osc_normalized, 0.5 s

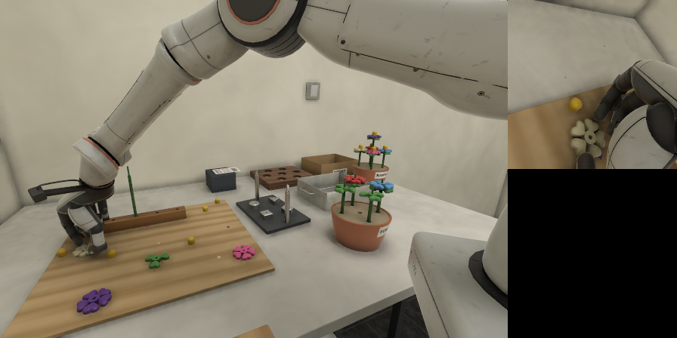R 885 -12 15, -1 0 -100, 99 -15 -1, 31, tips 22 30 158, 23 103 160, 9 62 105, -14 57 94, -30 56 84. Base. Camera 290 298 365, 37 -89 -27, -92 -38 -1

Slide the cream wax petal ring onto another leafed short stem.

[-0.003, 0.000, -0.036, 0.000, -0.006, 0.001, 0.56, 0.006, 0.007, -0.013, 0.007, -0.018, -0.023, 0.000, 0.000, 0.000, 0.000, 0.000, 0.000, 0.000, 0.000, 0.000, 0.000, 0.000, 0.000]
